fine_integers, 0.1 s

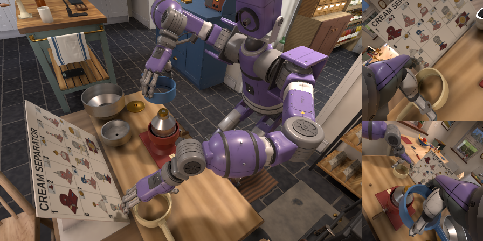R 514 -42 263, 0 0 -100, 91 43 0, 96, tips 15 -19 120, 21 112 120, 4 111 123, -13 107 121. L 697 230 79, 0 0 -100, -96 29 0, 96, tips 15 29 113, 21 -122 113, 4 -123 115, -12 -124 111. Base. Camera 788 495 667, -41 -60 -69, -84 54 4
51397,-4241,26337,16837,26510,-40,9600,1491,-1903,11963,2124,11200,12046,384,11130,12258,-1262,10724,12114,69671,22983,7885,-18708,25209,-5,9600,1517,2885,11272,2135,-12210,11324,360,-12302,11473,-1220,-12352,11125,0,0,0

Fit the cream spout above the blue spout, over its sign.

53080,478,27235,16724,26569,-8,9600,1264,-724,12278,2110,10012,12396,398,10385,12367,-1249,10353,12224,69651,22984,7888,-18710,25212,-13,9600,1513,2882,11270,2131,-12192,11352,366,-12255,11492,-1215,-12369,11116,-3,2,0
